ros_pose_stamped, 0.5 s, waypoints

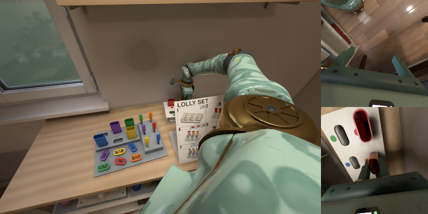R 350 -671 883, 0 0 -100, 67 -74 0, 24. L 323 430 799, 0 0 -100, 0 100 0, 110. Base. Head -54 43. Camera 102 -67 1416, 43 -60 -68, -81 -58 0
right_pose: {position: {x: 0.3505, y: -0.6708, z: 0.8826}, orientation: {x: -0.933, y: -0.360, z: -0.002, w: 0.001}}
right_gripper: {position: 0.0238}
left_pose: {position: {x: 0.3231, y: 0.4303, z: 0.7987}, orientation: {x: 0.000, y: -1.000, z: 0.000, w: 0.000}}
left_gripper: {position: 0.1100}
base: {forward: 0.0000, left: 0.0000, turn_left: 0.000}
head: {pan: -0.946, tilt: 0.746}

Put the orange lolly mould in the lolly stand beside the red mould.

right_pose: {position: {x: 0.3506, y: -0.6708, z: 0.8822}, orientation: {x: -0.933, y: -0.360, z: -0.002, w: 0.001}}
right_gripper: {position: 0.0462}
left_pose: {position: {x: 0.3232, y: 0.4303, z: 0.7985}, orientation: {x: 0.000, y: -1.000, z: 0.000, w: 0.000}}
base: {forward: 0.0000, left: -0.0001, turn_left: 0.001}
head: {pan: -0.945, tilt: 0.746}
